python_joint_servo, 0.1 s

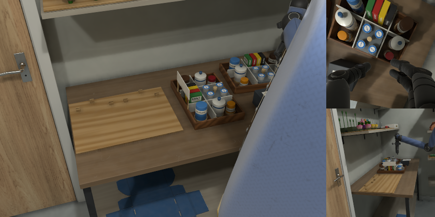R joints 7 27 55 88 24 -111 31, 404 -958 169, 3 -8 -100, -37 -93 6, 50, tips 0 -37 176, 15 35 178, -15 35 178. Torso joints 933. Base. Camera 2 521 1021, 48 -62 -63, -80 -60 -2
arm.servo_j([0.123, 0.470, 0.958, 1.538, 0.411, -1.935, 0.548])
arm.gripper.move(0.050)
arm.move_thumb(0.000, -0.037, 0.176)
arm.move_index(0.015, 0.035, 0.178)
arm.move_middle(-0.015, 0.035, 0.178)
torso.move(0.933)
base.move(0.000, 0.000, 0.000)

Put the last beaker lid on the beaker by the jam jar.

arm.servo_j([0.128, 0.470, 0.963, 1.531, 0.409, -1.947, 0.544])
